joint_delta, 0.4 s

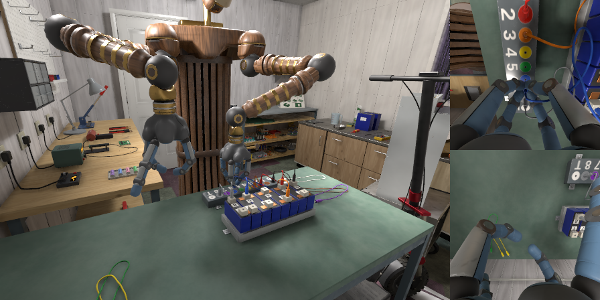R joints 53 101 -105 102 97 -74 -5, 687 -310 250, 0 0 -100, 62 78 0, 24, tips 0 -22 163, 146 0 157, 0 22 163, -146 0 157. L joints 18 90 -119 115 77 -64 -29, 502 -22 86, 0 0 -100, 62 78 0, 6, tips 0 13 179, 12 0 178, 0 -13 179, -15 0 179. Torso joints 439. Base. Camera 1296 -360 529, -89 33 -33, 34 94 1

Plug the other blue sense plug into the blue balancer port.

R500500500500500500500501t500500500m500499500r500500501 L499489492492487504500494t499480487i475503483m496527482r530501480
